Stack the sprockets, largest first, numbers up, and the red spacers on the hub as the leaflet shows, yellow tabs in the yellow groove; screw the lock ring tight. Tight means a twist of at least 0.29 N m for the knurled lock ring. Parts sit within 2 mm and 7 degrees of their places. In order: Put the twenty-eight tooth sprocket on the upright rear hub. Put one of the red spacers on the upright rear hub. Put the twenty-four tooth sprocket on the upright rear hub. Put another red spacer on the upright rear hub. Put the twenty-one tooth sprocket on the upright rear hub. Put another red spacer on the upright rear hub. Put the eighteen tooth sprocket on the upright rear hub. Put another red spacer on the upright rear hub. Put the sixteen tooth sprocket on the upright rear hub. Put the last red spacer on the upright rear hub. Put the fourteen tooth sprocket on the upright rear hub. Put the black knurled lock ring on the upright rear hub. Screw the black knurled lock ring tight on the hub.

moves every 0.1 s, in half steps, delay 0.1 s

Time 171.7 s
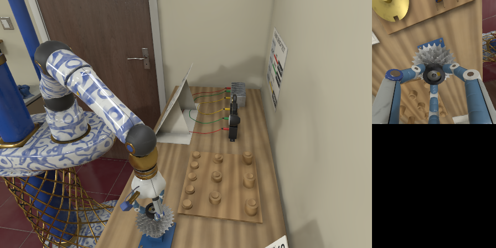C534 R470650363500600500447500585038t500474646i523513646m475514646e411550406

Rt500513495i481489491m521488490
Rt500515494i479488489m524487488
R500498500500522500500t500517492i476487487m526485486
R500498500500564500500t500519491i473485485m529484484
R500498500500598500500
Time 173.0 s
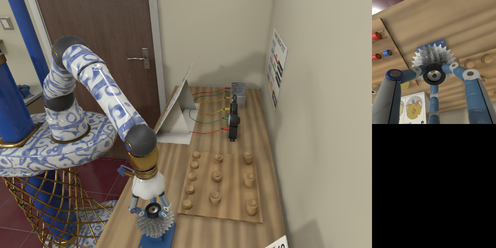C534 R470650364500600500597500525037t500474645i524512646m477514646e421549416

R501496497500610500500
R499496498500610500500
R499496498500612500500
R499496498500612500500i470489484
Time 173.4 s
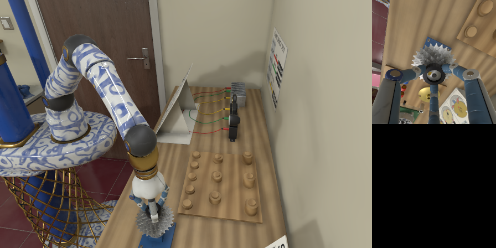C534 R470650364500600501589500455038t500474645i524512646m477514646e425550421

R499496498500612500500
R499496498500612500500
R499496498500612500500
R499496498500610500500
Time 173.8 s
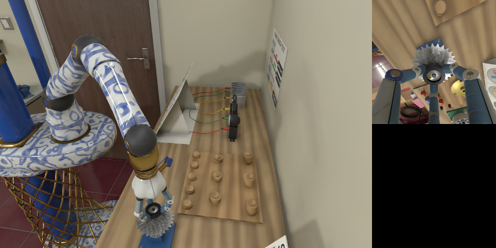C534 R470650364500600500526500403037t500473645i524512646m476513646e430552425

R499496498500610500500
R499496498500612500500
R499496498500612500500
R499496498500612500500i471490484
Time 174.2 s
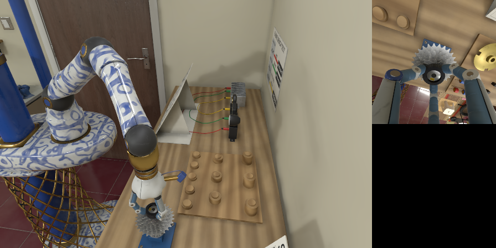C534 R470650363500600500446500416037t500473645i523512646m476513646e434555429

R500496500500612500500e524518521
R498496501500612500500
R498496501500610500500
R498496501500610500500
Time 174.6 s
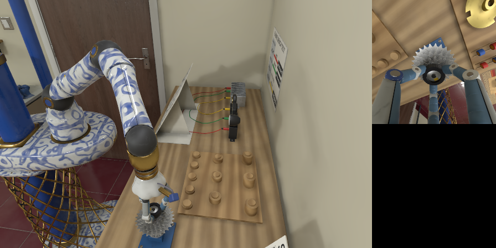C534 R470650363500600500401500483038t500473645i522513646m475513646e438558433

R500496500500612500500
R500496500500590500500
R500496500500546500500m529486484
R500496500500514500500
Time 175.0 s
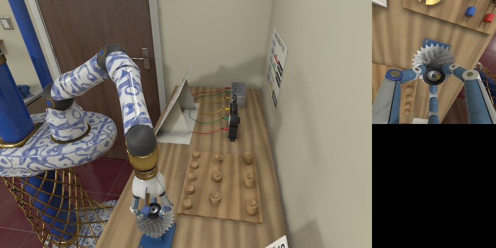C534 R470650363500600500415500552037t500474645i522513646m475513646e441561435

hold
hold
Rt500510496i483493493m517491493
Rt500501500i498499500m502499500
Rt500499500i501500500m499500500
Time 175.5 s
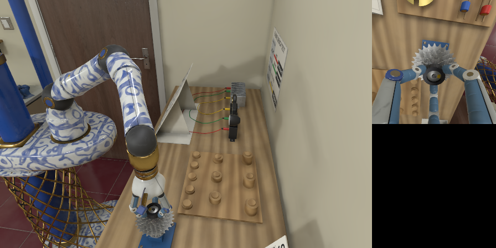C534 R470650363500600500415500553039t500473645i523514646m475514647e441561435

Rt500499500i501501500m499500500
Rt500498499i501501499m499500499
Rt500498499i501501499m499501499
Rt500497500i502502500m498502500
Rt500498500i502501500m498501500
Rt500498501i503502500m498501500
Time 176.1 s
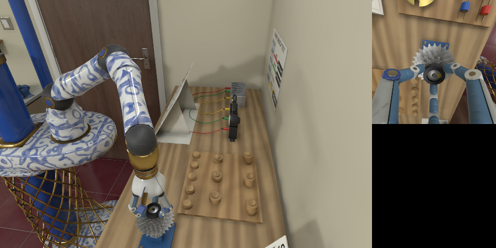C534 R470649363500600500415500553048t500469645i527516646m471516646e441561435

Rt500498501i503501500
Rt500498501m499501500
Rt500498501
R500500500500478500500
R500500500500436500500
R500498500500402500500
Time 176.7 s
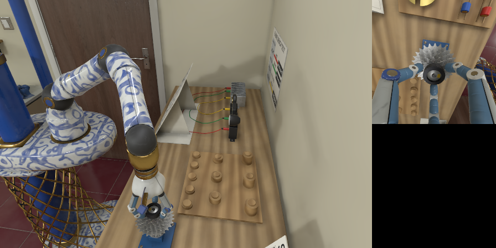C534 R470649363500600500409500542052t500466647i529517646m470517646e440560434

R500498500499390498500e483482489
R500500500499388498500
R500500500500388500500
R498498501500388500500
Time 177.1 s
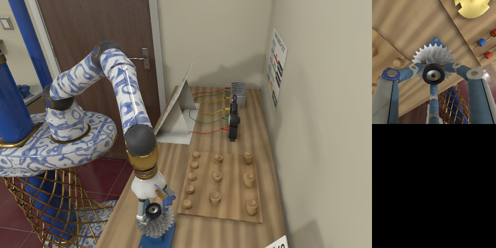C534 R470650363500600500407500463052t500466647i529517646m470517646e436557431

R500498500500390500500
R500500500500390500500
R500498500500390500500
R500498500500388500500
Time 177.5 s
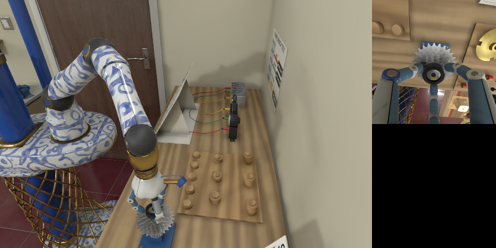C534 R470649363500600500474500403052t500466647i529517646m470517646e432553427

R500498500499388498500
R500500500499390498500
R498500501500390500500
R500500500500390500500
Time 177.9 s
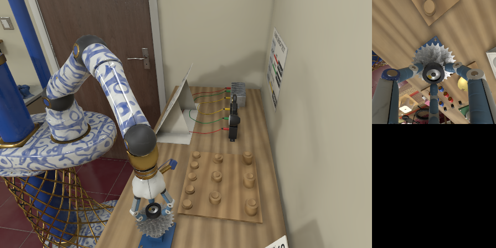C534 R470649363500600500545500411052t500466647i529517646m470517646e427551423

R499500498500388500500
R499498498500388500500
R500498500500390500500
R500500500500390500500
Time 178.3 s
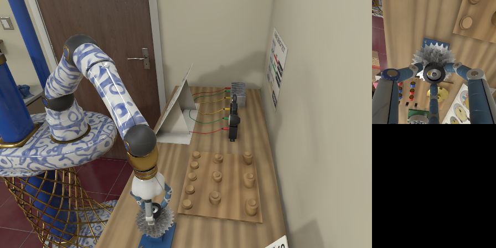C534 R470649363500600501599500484052t500466647i529517646m470517646e423550418

R500500500500390500500e485498486
R500500500500388500500
R501500502500388500500
R498500501499390498500
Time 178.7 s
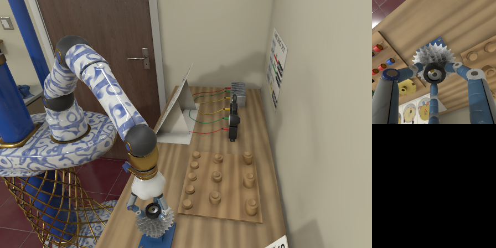C534 R470649363500600501584500554052t500466647i529517646m470517646e419549414

R497498499499390498500
R500500500498390501500
R500500500498390501500
R500500500500388500500
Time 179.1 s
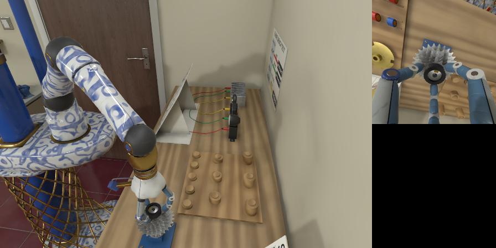C534 R470649363500600500506500600052t500466647i529517646m470517646e415549410

R498500501500390500500
R500500500500410500500
R500498500500454500500
R500498500499488498500
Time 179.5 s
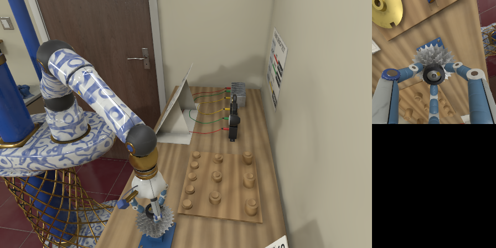C534 R470649363500600500447500585052t500466647i529517646m470517646e412550406

hold
hold
Rt500505500i497498501m504498501
Rt500510500i492495501m509495501
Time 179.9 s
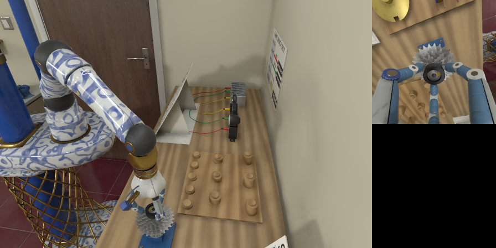C534 R470649363500600500447500585052t500466647i529517646m470517646e411550407

Rt500503499i497498499m504498499
Rt500510497i487493495m513493495
Rt500517492i479488489m522487488
Rt500522490i474485486m528484484
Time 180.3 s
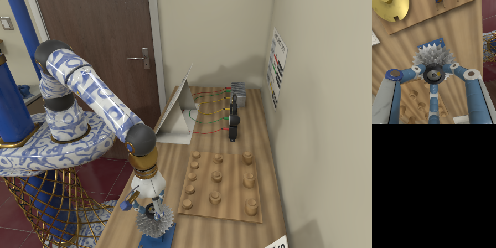C534 R470649363500600500447500585038t500474645i523513645m476514646e411550407

Rt500522490i474485485m528483484
Rt500521490
R500498500500520500500
R500498500500564500500
R500498500502598499500
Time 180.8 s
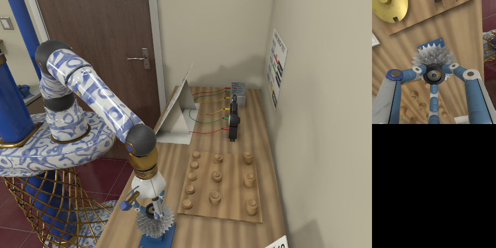C534 R470650363500600500458500591037t500474645i523513645m476514646e412550408

R500498500502610499500
R500498500501612502500
R500498500501610502500
R500498500500610500500
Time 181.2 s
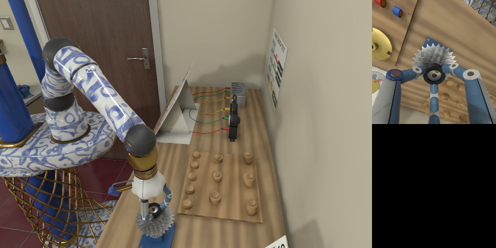C534 R470650363500600500546500589037t500474645i524513645m477514646e416549412

R500498500500612500500i473487485m526482484
R500498500500612500500
R501498497500610500500
R501498497500610500500
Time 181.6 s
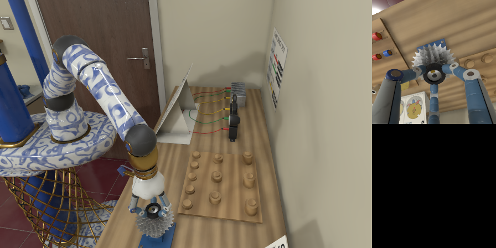C534 R470650364500600500597500525037t500474645i524513645m477514646e421549416

R501498497500612500500
R501498497500612500500e525506523
R501498497500612500500
R501498497500612500500
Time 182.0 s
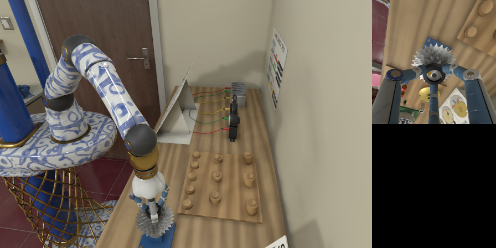C534 R470650364500600500589500455037t500474645i524513645m477513646e426550421

R499498498500612500500
R499498498500610500500
R499498498500612500500
R499498498500612500500
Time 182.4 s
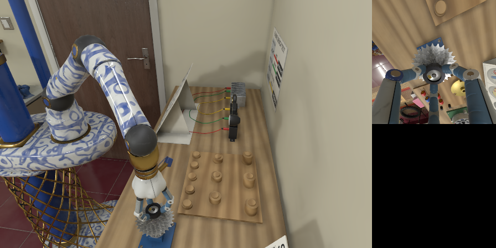C534 R470650364500600501527501404037t500474645i523513645m476513646e430552425

R499498498500612500500
R499498498500612500500
R499496498500612500500
R499498498500610500500
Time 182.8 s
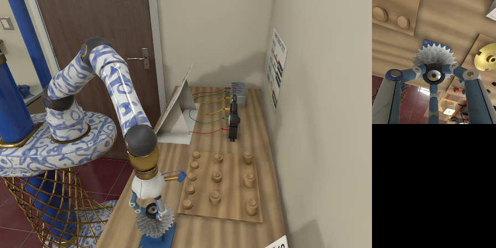C534 R470650364500600501438501422037t500474645i523513645m476513646e434555428

R499498498500610500500e522518522
R497496499500612500500
R498496501500612500500
R500498500501612502500
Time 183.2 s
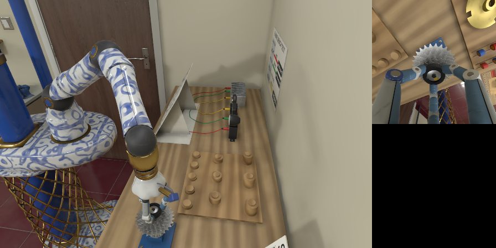C534 R470650363501600501401501483037t500474645i523513645m476513646e438558433

R500498500501610502500
R500496500500590500500
R500496500500548500500
hold
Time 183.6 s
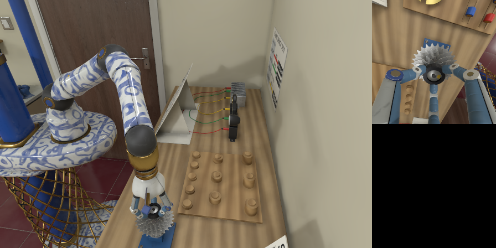C534 R470650363500600501415500553037t500474645i523513645m476513646e441562435

hold
Rt500517493i479488490m522486489
Rt500507498i492495497m509495497
Rt500499500i501500500m500501500
Rt500499500i501500500m499500500
Rt500498500i501501500m499500500
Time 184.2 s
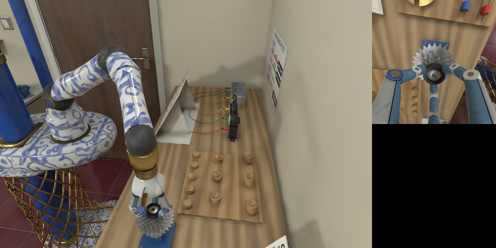C534 R470649363500600500415500553042t500472646i525514646m474515647e441562435

Ri501501499m499500499
Rt500497499i502501499m497501499
Rt500497500
Ri502501500m498501500
Rt500498501i502501501m499501501
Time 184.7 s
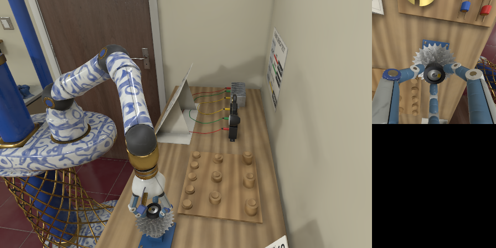C534 R470649363500600500415500553049t500468646i528516646m471516646e441561435

Rt500498501i502501501m499501501
Rt500498500i502501501
R500500500500494500500t500498500m500501500
R500500500500458500500
R498500501500416500500
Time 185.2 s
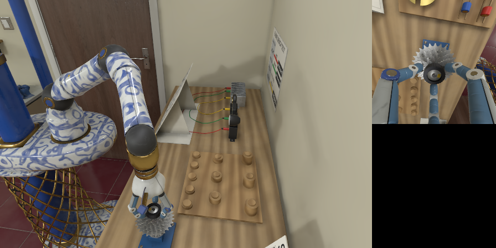C534 R470649363500600501409500542052t500466646i529517646m470517647e440561434

R498498501499394498500
R500498500499390498500e485484488
R500498500498388501500
R500500500498388501500
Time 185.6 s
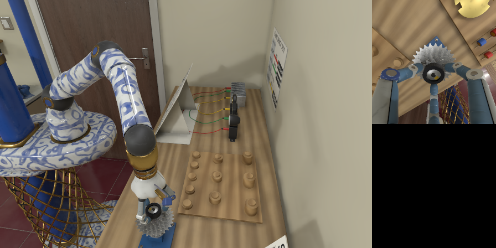C534 R470649364500600500411500453052t500466646i529517646m471517647e437557432

R500500500500390500500
R500500500500388500500
R500500500500388500500
R500498500500390500500
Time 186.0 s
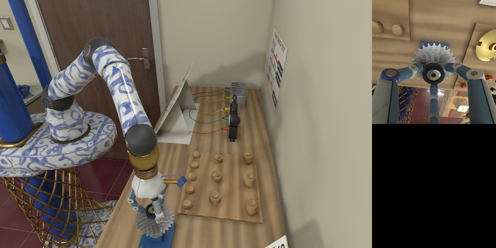C534 R470650363500600500475500403052t500466646i529517646m471517647e433554428

R500498500500390500500
R500498500500390500500
R500500500500390500500
R500500500500390500500
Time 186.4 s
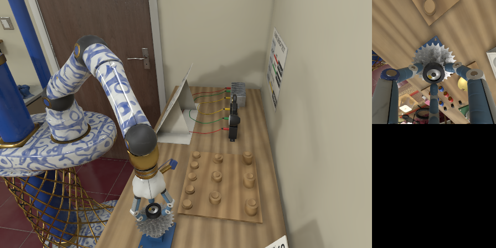C534 R470649363500600500545500411052t500466646i529517646m471517647e428551423

R499500498500388500500
R499500498500390500500
R500498500500390500500
R498498501500388500500
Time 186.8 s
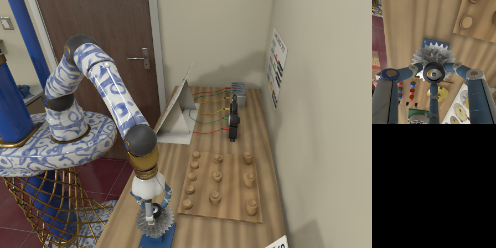C534 R470649363500600500596500474052t500466646i529517646m471517647e423550419

R498500501500388500500
R500500500500390500500
R500500500500390500500
R500500500500390500500e486500484
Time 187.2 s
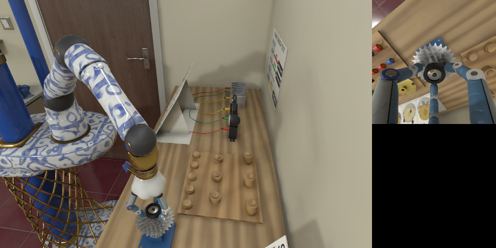C534 R470649363500600500584500554052t500466646i529517646m471517647e419549414

R500500500500388500500
R500500500500390500500
R500500500500390500500
R500498500499388498500
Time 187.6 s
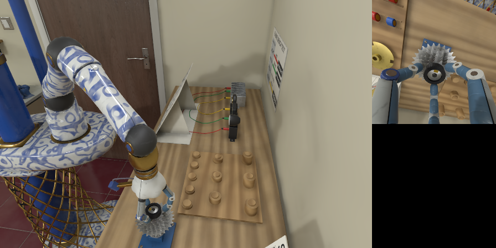C534 R470649363500600501517499599052t500466646i529517646m471517647e415550410

R500498500499390498500
R498500501500394500500
R498500501500430500500
hold
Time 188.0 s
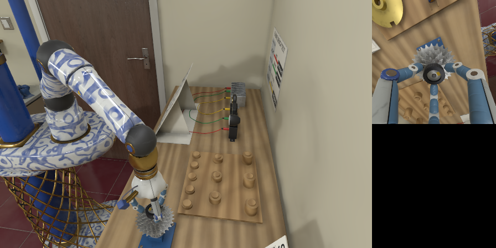C534 R470649363500600501448499586052t500466646i529517646m471517647e412550406

hold
R500500500500500500500
hold
Rt500501500i498499500m502499500
Rt500504500i496498500m504497500
Rm504497500
